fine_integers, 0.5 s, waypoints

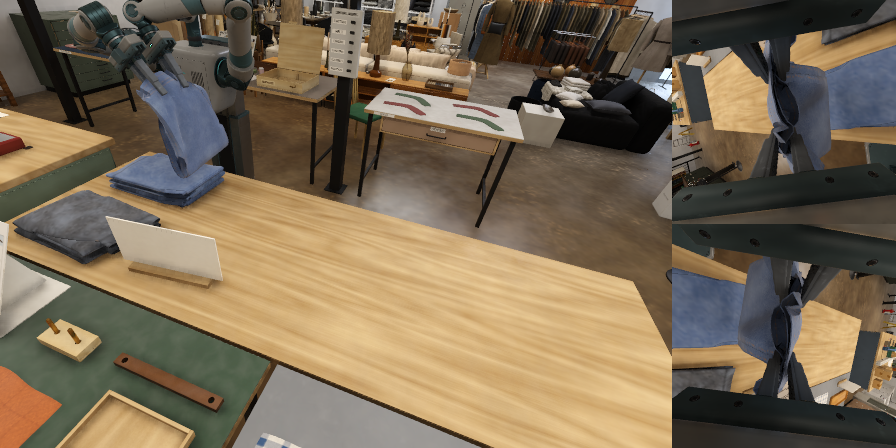R 615 281 1253, -8 61 -79, 2 79 61, 13. L 511 284 1253, 13 61 -78, -3 -78 -62, 18. Base. Camera 1515 1188 1617, -77 -21 -61, -32 94 8
61543,28101,125303,61,-28948,-9965,1289,51112,28382,125313,-24706,887,-1456,1847,0,0,0

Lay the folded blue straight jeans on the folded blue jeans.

61894,28572,119859,-340,-29885,-10326,665,51470,29463,119131,-24607,1265,-2843,1038,1,-3,0
